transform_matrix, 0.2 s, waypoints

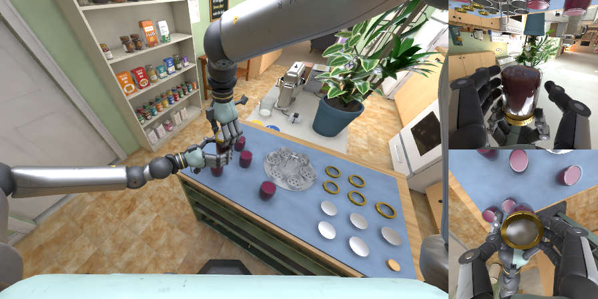R 522 10 1177, -4 -1 -100, -76 -65 3, 59, tips 0 -40 145, 23 34 147, 0 37 147, -23 25 146. L 528 11 1120, 44 -90 -2, 90 44 1, 76, tips 0 47 145, 23 -46 146, 0 -46 146, -23 -47 146. Base. Camera 135 3 1543, 67 1 -74, 1 -100 0
right matrix: 0.649 -0.760 -0.037 0.522 -0.761 -0.649 -0.006 0.010 -0.020 0.032 -0.999 1.177; gripper: 0.059; thumb: 0.000 -0.040 0.145; index: 0.023 0.034 0.147; middle: 0.000 0.037 0.147; ring: -0.023 0.025 0.146
left matrix: 0.004 0.898 0.441 0.528 0.020 0.441 -0.897 0.011 -1.000 0.013 -0.017 1.120; gripper: 0.076; thumb: 0.000 0.047 0.145; index: 0.023 -0.046 0.146; middle: 0.000 -0.046 0.146; ring: -0.023 -0.047 0.146
base: 0.000 0.000 0.000

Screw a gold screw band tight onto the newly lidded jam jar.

right matrix: 0.649 -0.760 -0.036 0.522 -0.761 -0.649 -0.007 0.010 -0.018 0.031 -0.999 1.178; gripper: 0.045; thumb: 0.000 -0.011 0.138; index: 0.023 0.017 0.143; middle: 0.000 0.020 0.144; ring: -0.023 0.017 0.144
left matrix: 0.004 0.898 0.441 0.528 0.021 0.441 -0.898 0.011 -1.000 0.013 -0.017 1.120; gripper: 0.066; thumb: 0.000 0.042 0.145; index: 0.023 -0.039 0.146; middle: 0.000 -0.039 0.146; ring: -0.023 -0.040 0.146
